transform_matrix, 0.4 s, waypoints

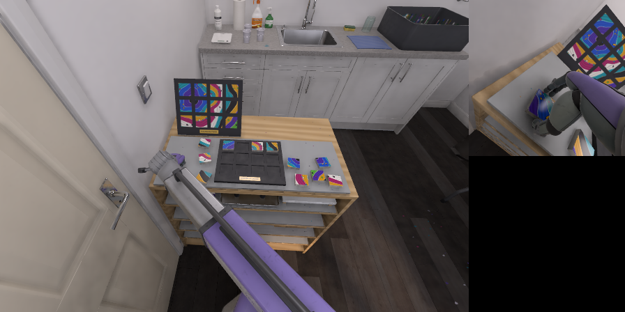R 376 675 32, 0 0 -100, 86 51 0, 61, tips 15 9 122, 24 86 123, 6 86 123, -9 32 78, -18 32 70. Base. Camera 24 208 751, 58 29 -76, 45 -90 0
matrix: -0.509 0.861 0.000 0.376 0.861 0.509 0.001 0.675 0.001 0.001 -1.000 0.032; gripper: 0.061; thumb: 0.015 0.009 0.122; index: 0.024 0.086 0.123; middle: 0.006 0.086 0.123; ring: -0.009 0.032 0.078; little: -0.018 0.032 0.070
base: 0.000 0.000 0.000

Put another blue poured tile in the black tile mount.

matrix: -0.509 0.861 0.000 0.376 0.861 0.509 0.002 0.675 0.001 0.001 -1.000 0.032; gripper: 0.054; thumb: 0.015 0.013 0.122; index: 0.024 0.079 0.123; middle: 0.006 0.082 0.123; ring: -0.008 0.031 0.078; little: -0.018 0.033 0.071
